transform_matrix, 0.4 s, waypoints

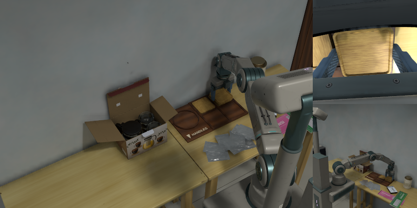R 703 -263 790, 0 0 -100, 2 -100 0, 90. Base. Camera -489 733 2214, 64 -33 -70, -49 -87 -3
matrix: 1.000 0.016 0.005 0.703 0.016 -1.000 -0.003 -0.263 0.005 0.003 -1.000 0.790; gripper: 0.090
base: 0.000 0.000 0.000

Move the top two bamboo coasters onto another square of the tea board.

matrix: 1.000 0.016 0.004 0.636 0.016 -1.000 -0.002 -0.265 0.004 0.002 -1.000 0.799; gripper: 0.082
